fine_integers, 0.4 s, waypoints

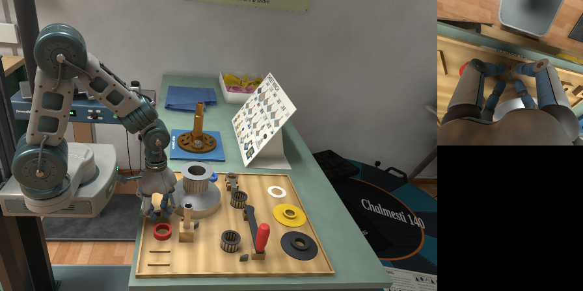R 328 -89 873, 5 1 -100, 48 87 4, 34, tips 0 -27 157, 27 0 157, 0 27 157, -27 0 157. Base. Camera 374 -851 1550, 13 86 -50, 99 -9 10
32757,-8941,87260,7775,30006,399,3416,0,-2666,15737,2651,0,15722,0,2650,15728,-2676,0,15697,0,0,0

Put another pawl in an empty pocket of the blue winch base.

32279,-9102,87260,2738,31057,129,3421,0,-2655,15738,2625,0,15719,0,2665,15724,-2692,0,15692,22,1,-2
